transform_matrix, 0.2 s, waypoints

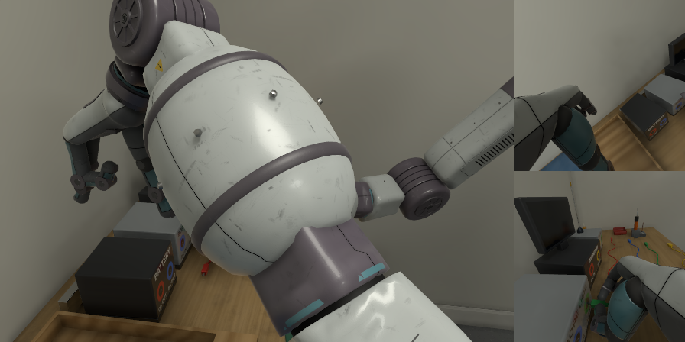R 800 -2 47, 59 3 -81, 3 -100 -1, 0, tips 25 43 133, 27 70 136, 9 56 79. L 730 335 334, 0 0 -100, -100 0 0, 83, tips 21 14 152, 22 -126 154, 8 -54 93. Base. Camera 394 717 594, 30 -85 -43, -95 -32 -3
right matrix: 0.806 0.034 0.591 0.800 0.022 -0.999 0.026 -0.002 0.591 -0.008 -0.807 0.047; gripper: 0.000; thumb: 0.025 0.043 0.133; index: 0.027 0.070 0.136; middle: 0.009 0.056 0.079
left matrix: 0.000 -1.000 0.000 0.730 -1.000 0.000 0.000 0.335 0.000 0.000 -1.000 0.334; gripper: 0.083; thumb: 0.021 0.014 0.152; index: 0.022 -0.126 0.154; middle: 0.008 -0.054 0.093
base: 0.000 0.000 0.000

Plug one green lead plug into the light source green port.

right matrix: 0.807 0.033 0.590 0.814 0.022 -0.999 0.026 0.000 0.591 -0.008 -0.807 0.047; thumb: 0.028 0.059 0.126; index: 0.030 0.054 0.126; middle: 0.009 0.056 0.078
left matrix: 0.000 -1.000 -0.001 0.730 -1.000 0.000 0.000 0.335 0.000 0.001 -1.000 0.334; thumb: 0.021 0.013 0.152; index: 0.022 -0.130 0.153
